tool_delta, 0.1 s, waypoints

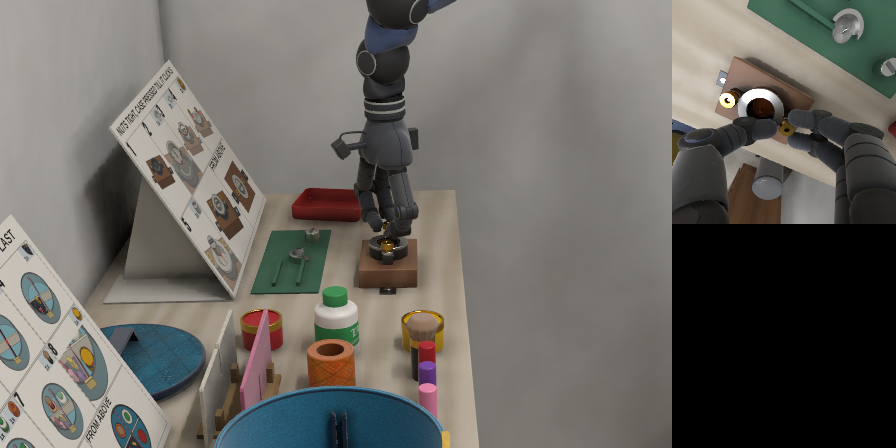R 52 605 1556, 1 100 -1, -35 1 94, 12, tips 0 -20 159, 15 14 160, -15 15 161. Base. Camera 1459, -2 36 93, 100 5 0

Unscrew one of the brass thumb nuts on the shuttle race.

R502501501500500588505t500499500i500506500m500504499 B500501500
